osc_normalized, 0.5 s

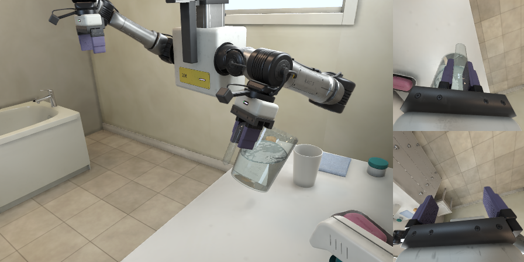R 517 -6 345, 0 0 -100, 0 -100 0, 94. L 433 581 173, 34 -10 -94, -29 -96 0, 22. Camera 892 967 461, -59 -70 -40, -76 65 -3

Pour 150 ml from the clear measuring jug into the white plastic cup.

[0.000, 0.000, 0.000, 0.000, 0.000, 0.000, -1.00, -0.001, 0.002, -0.002, -0.002, -0.004, 0.000, 1.00]
